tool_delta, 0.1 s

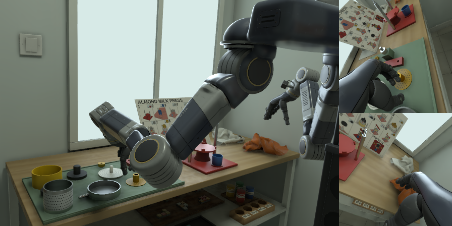R 503 229 1231, 0 100 0, -49 0 87, 96, tips 15 -12 123, 21 106 124, 4 106 125, -13 107 122, -28 104 102. L -121 373 908, 1 100 1, -46 1 -89, 26, tips 15 -26 124, 23 -67 125, 6 -67 125, -10 -40 66, -22 -39 60. Base. Camera 452, 1 18 98, 100 -6 0

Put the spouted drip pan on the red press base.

R500500500 L477545503499500500501t500500500i500500500m500500500r500500500l500500500 B500500500
